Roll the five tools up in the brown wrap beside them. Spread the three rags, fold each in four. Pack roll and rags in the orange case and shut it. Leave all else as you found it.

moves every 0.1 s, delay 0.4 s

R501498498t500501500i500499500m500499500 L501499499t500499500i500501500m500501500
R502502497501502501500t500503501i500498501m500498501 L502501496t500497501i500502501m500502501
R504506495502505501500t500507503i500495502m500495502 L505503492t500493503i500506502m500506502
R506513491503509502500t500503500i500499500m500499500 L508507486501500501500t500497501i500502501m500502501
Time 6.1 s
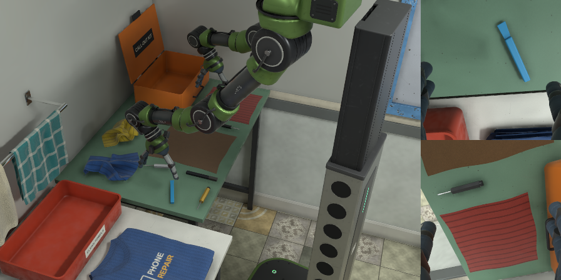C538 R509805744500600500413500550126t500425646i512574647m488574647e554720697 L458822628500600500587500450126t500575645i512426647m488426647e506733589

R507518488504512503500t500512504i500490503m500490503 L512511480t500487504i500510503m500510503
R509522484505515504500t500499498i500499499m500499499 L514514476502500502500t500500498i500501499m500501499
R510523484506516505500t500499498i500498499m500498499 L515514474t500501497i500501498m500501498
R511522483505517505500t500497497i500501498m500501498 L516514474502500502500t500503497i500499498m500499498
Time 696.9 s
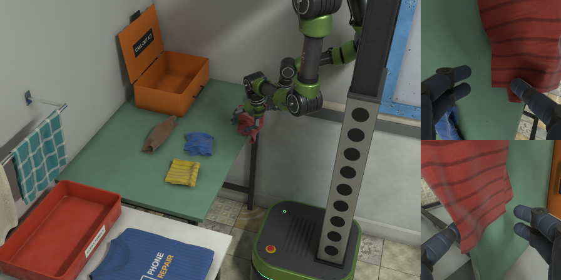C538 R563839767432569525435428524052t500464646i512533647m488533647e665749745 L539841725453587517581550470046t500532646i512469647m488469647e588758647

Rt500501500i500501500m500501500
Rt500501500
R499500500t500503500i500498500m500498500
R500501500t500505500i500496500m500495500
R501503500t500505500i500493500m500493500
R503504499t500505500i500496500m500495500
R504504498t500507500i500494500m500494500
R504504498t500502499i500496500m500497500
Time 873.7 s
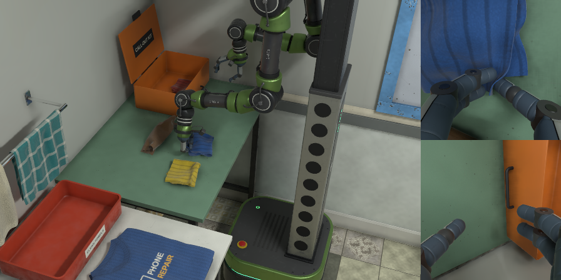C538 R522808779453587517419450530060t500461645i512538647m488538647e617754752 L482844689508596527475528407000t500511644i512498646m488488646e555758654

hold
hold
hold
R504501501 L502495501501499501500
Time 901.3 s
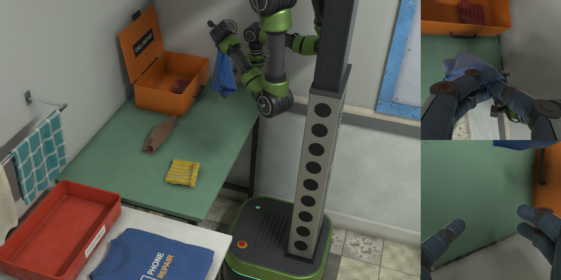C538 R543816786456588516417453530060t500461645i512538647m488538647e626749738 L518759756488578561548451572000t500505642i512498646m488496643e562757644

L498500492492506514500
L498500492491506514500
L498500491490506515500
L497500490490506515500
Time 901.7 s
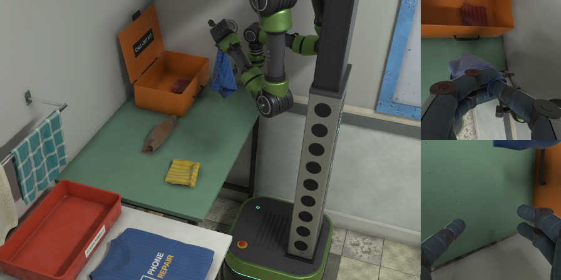C538 R543816786456588516417453530060t500461645i512538647m488538647e627749738 L518759754484580558555459573000t500505642i512498646m488496643e561757644

L497501490490506516500i500515492
L497501490489505516500
L497501490489505516500
L497501489488504516500
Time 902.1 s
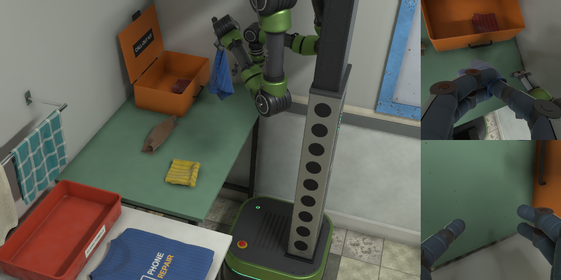C538 R543816786456588516417453530060t500461645i512538647m488538647e627749738 L517759752475582551565475572000t500505642i512498646m488496643e560757645

L497501489488504516500m500508496
L497501489488504516500
L497501489488504516500
L497501489488503516500
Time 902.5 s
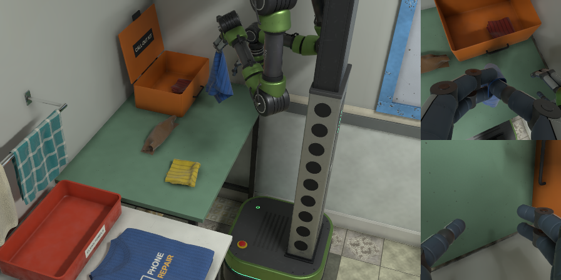C538 R543816786456588516417453530060t500461645i512538647m488538647e626749738 L515760748461582543572498569000t500505642i512499646m488496644e559757646

L497502489487503516500
L497502489487503516500
L497502489487503515500
L496502489488503515500
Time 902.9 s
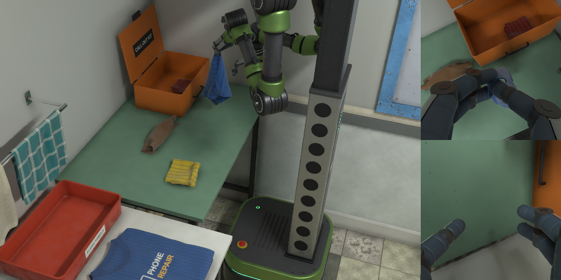C538 R543816786456588516417453530060t500461645i512538647m488538647e626749738 L513760743445577532573526563000t500505642i512499646m488496644e558757646

L496503488488503514500
L496503488487503514500
L496503488487503513500
L496503489486502511500
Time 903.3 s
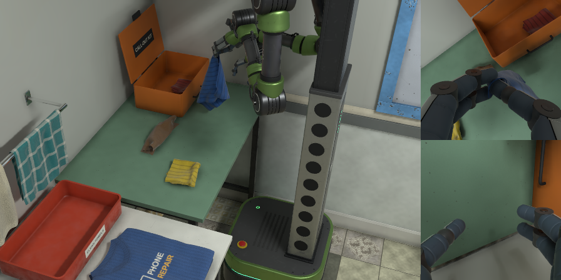C538 R543816786456588516417453530060t500461645i512538647m488538647e626749738 L512761740434571524569546556000t500505642i512499646m488496644e557757646

L496503489486502509500
L496502490486503508500
L495502489486503507500
L495502489486504506500
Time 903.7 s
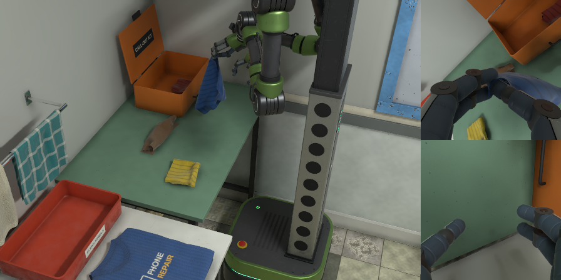C538 R543816786456588516417453530060t500461645i512538647m488538647e626749738 L510762736423562516561565545000t500505642i512499646m488496644e556757645

L495502489486505505500
L495502489487506504500
L495503489488507503500
L495503489489508502500
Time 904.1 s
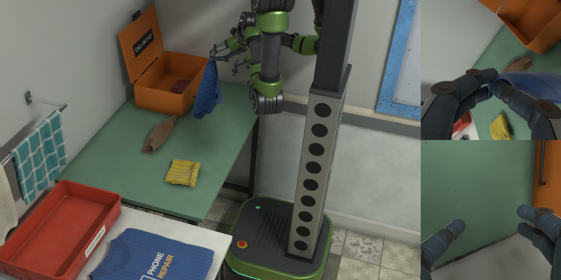C538 R543816786456588516417453530060t500461645i512538647m488538647e626749738 L508763732418556509556577530000t500505642i512499645m488496644e555757646

L495503488490508501500
L495502488491509500500
L494502488492510500500
L495502488494511499500
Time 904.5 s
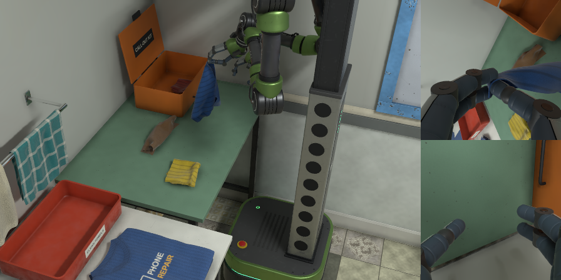C538 R543816786456588516417453530060t500461645i512538647m488538647e627749738 L506763728415553507553583514000t500505642i512499645m488496644e555757646

L495503488495512499500
L495503487496512499500
L495503487497512499500
L496503487498512499500
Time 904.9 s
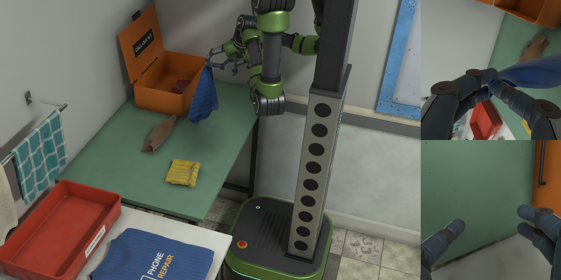C538 R543816786456588516417453530060t500461645i512538647m488538647e626749738 L504764724416554511554584498000t500505642i512499645m488496644e556757643

L496503487499513500500
L496503486500513500500
L496503486500513500500
L496503486500513501500
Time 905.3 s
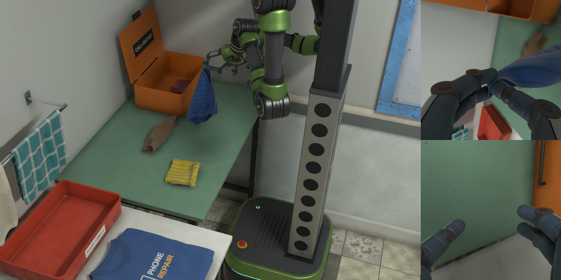C538 R543816786456588516417453530060t500461645i512538647m488538647e626749738 L502766720420556522554583485000t500505642i512499645m488496644e560755635

L496504486500514501500
L496504487499514502500
L496504487499514502500
L496505487498513503500
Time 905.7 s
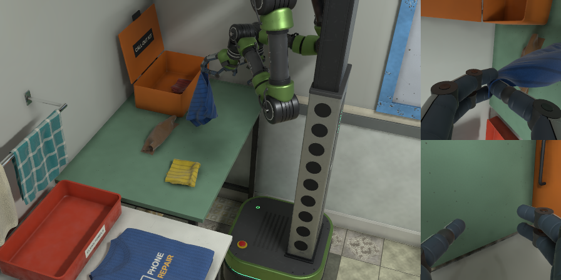C538 R543816786456588516417453530060t500461645i512538647m488538647e626749738 L500767716424556533551583477000t500505642i512499645m488496644e565753629

L496505486497513503500
L497505487497513504500
L497505488496512504500
L497505488495511504500
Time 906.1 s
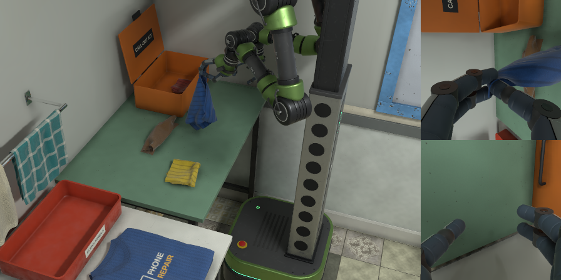C538 R543816786456588516417453530060t500461645i512538647m488538647e626749738 L498769711431555547544584467000t500505642i512500645m488496644e576749623

L496505488494511505500
L497505488493511505500
L497505489492510506500
L497504490492509506500
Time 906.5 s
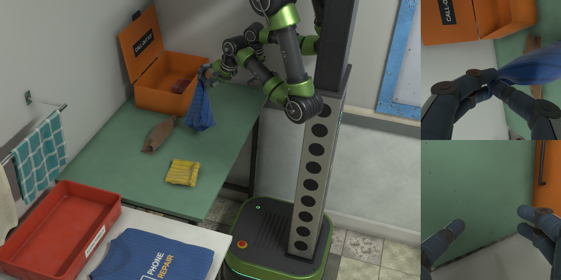C538 R543816786456588516417453530060t500461645i512538647m488538647e626749738 L497770707436554554534584457000t500505642i512500645m488496644e584747623

L497504490492508506500
L498504490491507507500
L499504491491506507500
L499503494
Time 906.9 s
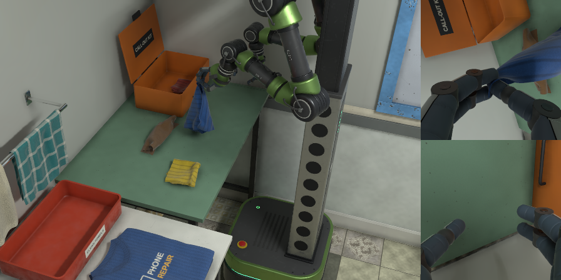C538 R543816786456588516417453530060t500461645i512538647m488538647e626749738 L496772703439554558524582448000t500505642i512500645m488496644e588746624

hold
L500500499499500501500
L500500500
hold
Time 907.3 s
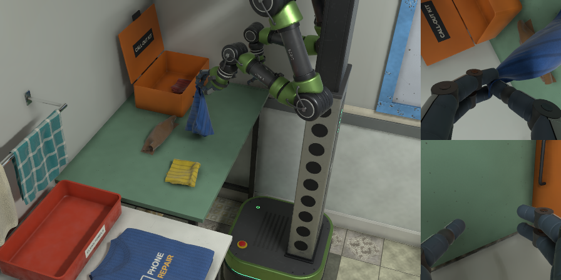C538 R543816786456588516417453530060t500461645i512538647m488538647e626749738 L496773700440556557512577438000t500505642i512500645m488496644e590744623

hold
hold
hold
L500504501497502499500
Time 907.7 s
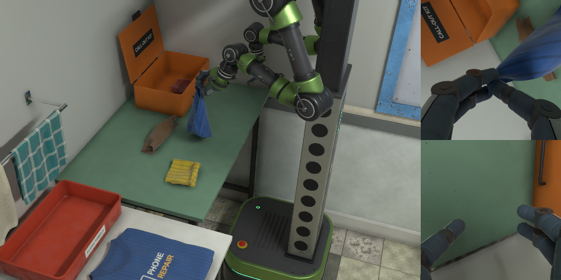C538 R543816786456588516417453530060t500461645i512538647m488538647e627749738 L495774699439556557511577437000t500504642i512500645m488496644e591744622

L501508502494505499500
L501511504491507499500
L501511505490507499500
L501512505490507499500
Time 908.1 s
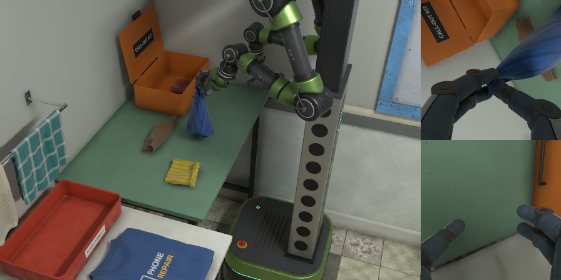C538 R543816786456588516417453530060t500461645i512538647m488538647e626749738 L495774699439556557511576437000t500504642i512500645m488496644e590744622

L501513506490508498500
L502514506490508498500
L502514507490508498500
L503514508490507499500
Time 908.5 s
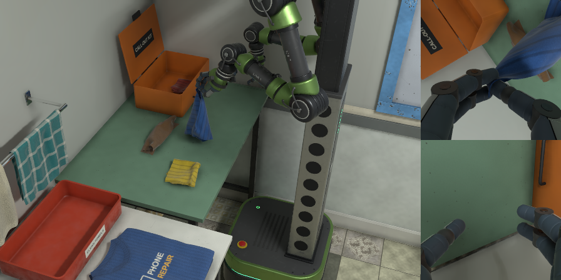C538 R543816786456588516417453530060t500461645i512538647m488538647e627749738 L496778701444562555507569428000t500504642i512500645m488496644e587746623

L503515509490507499500
L503515509491507499500
L503515510491506499500
L504515512492506498500
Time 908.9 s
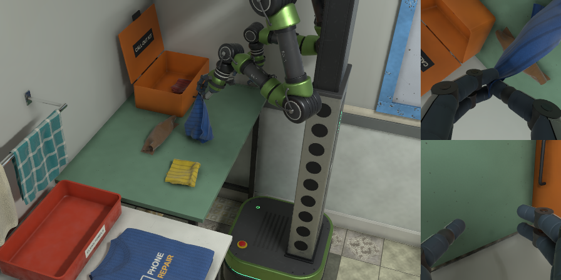C538 R543816786456588516417453530060t500461645i512538647m488538647e627749738 L497783703451570552501560420000t500504642i512500645m488496644e582749625

L504516513492506497500
L505516515492507497500
L505516516492507497500
L506516517492507496500
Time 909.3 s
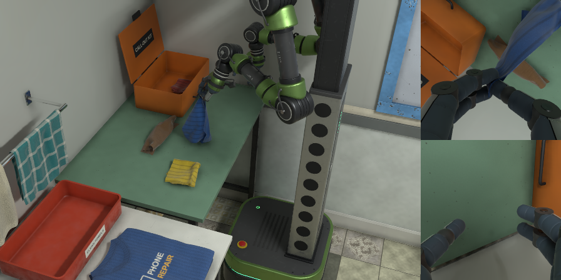C538 R543816786456588516417453530060t500461645i512538647m488538647e627749738 L498789706455576547495550414000t500504642i512500645m488496644e576751627

L506517519493506496500
L507517519493505495500
L507517519493505495500
L507517519494505495500
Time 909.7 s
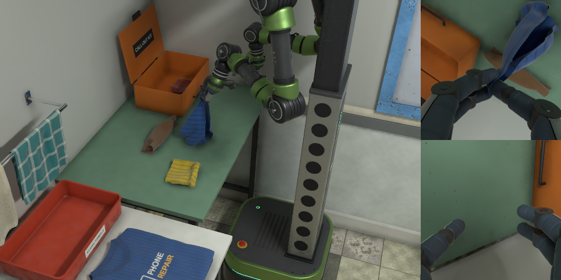C538 R543816786456588516417453530060t500461645i512538647m488538647e627749738 L499794711462582543489542410000t500504642i512500645m488496644e570753631

L506517519494505495500
L506517519495504496500
L506518518495503496500
L506518518496503496500
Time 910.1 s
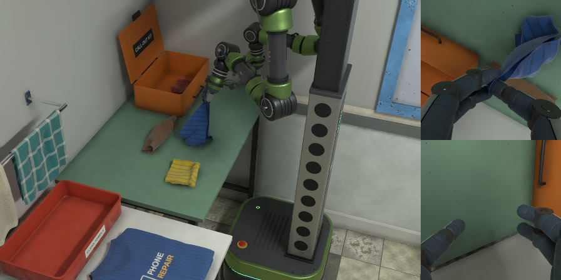C538 R543816786456588516417453530060t500461645i512538647m488538647e627749738 L502801718469587538485535407000t500504642i512500645m488496644e564756637

L506518518496503495500
L506518517496503495500
L506518517496502495500
L505518517496502496500
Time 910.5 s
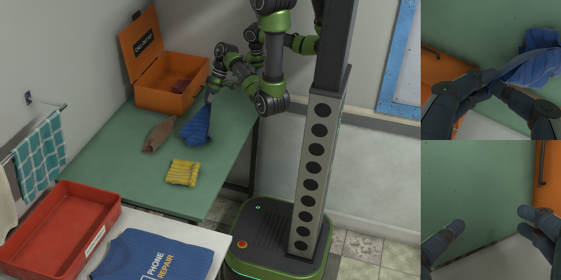C538 R543816786456588516417453530060t500461645i512538647m488538647e627749738 L504807724475591533483529406000t500504642i512500645m488496644e559757644

L505519517496502496500
L505518517496502496500
L505518518497502496500
L504517517497502496500
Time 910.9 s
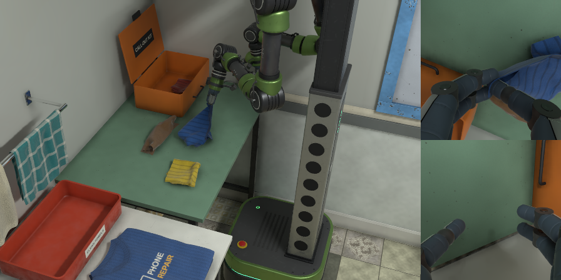C538 R543816786456588516417453530060t500461645i512538647m488538647e627749738 L507815732482594528481525405000t500504642i512500645m488496644e555758654

L505517517497501497500
L505516517498501497500
L505516517498500498500
L505516516498500498500
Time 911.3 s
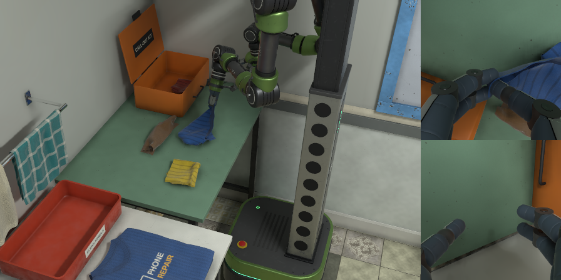C538 R543816786456588516417453530060t500461645i512538647m488538647e627749738 L508821737487596525480522404000t500504642i512500645m488496644e552758660

L505516516
L505515516499500498500
L505515516499500498500
L505514516
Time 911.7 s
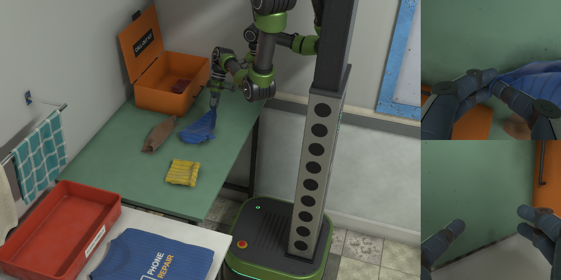C538 R543816786456588516417453530060t500461645i512538647m488538647e627749738 L510827743490597522480520404000t500504642i512500645m488496644e549757667

L504513516499500499500
L505513515498500499500
L505512515
L505511515499500500500
